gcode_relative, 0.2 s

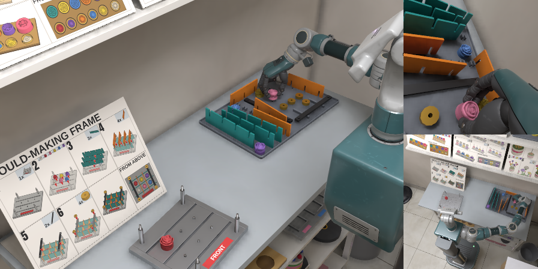R 611 -438 41, 0 -1 -100, 69 72 -1, 23, tips 15 27 124, 24 64 125, 6 65 125, -9 41 59, -21 40 54. Base. Camera -220 868 1034, 53 -59 -61, -75 -66 -1

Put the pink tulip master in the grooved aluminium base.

G91 G1 X0.2 Y-0.2 Z1.3 A0.0 B0.0 C0.0 S7.4
M100 (thumb) 0.0 1.8 -0.8
M100 (index) -0.6 -0.9 -0.4
M100 (middle) 0.1 -0.9 -0.8
M100 (ring) -0.9 0.7 -1.4
M100 (little) -0.3 0.3 -1.3
